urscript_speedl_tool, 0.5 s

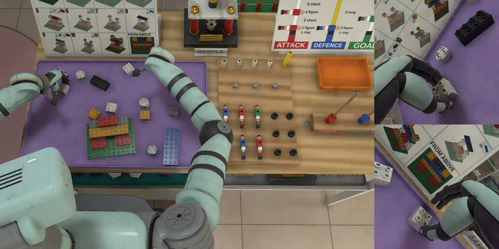R -100 1094 629, 0 100 0, -9 0 100, 42, tips 12 12 104, 20 66 105, 5 66 105. L -434 1122 554, 0 100 0, -30 0 -95, 30, tips 13 -17 104, 20 -60 105, 5 -60 105. Base. Camera 1949, 0 94 35, 100 0 0

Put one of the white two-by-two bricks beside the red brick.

speedl(in_tool([0.000, 0.000, 0.000, 0.00, 0.00, 0.00]), a=5) # right
rq_move(123) # right
set_thumb([0.000, 0.000, 0.000]) # right
set_index([0.000, 0.000, 0.000]) # right
set_middle([0.000, 0.000, 0.000]) # right
speedl(in_tool([0.000, 0.000, -0.002, 0.00, 0.00, 0.00]), a=5) # left
rq_move(218) # left
set_thumb([0.002, -0.032, -0.010]) # left
set_index([-0.002, 0.015, -0.004]) # left
set_middle([0.000, 0.014, -0.005]) # left
set_base([0.000, 0.000, 0.000])
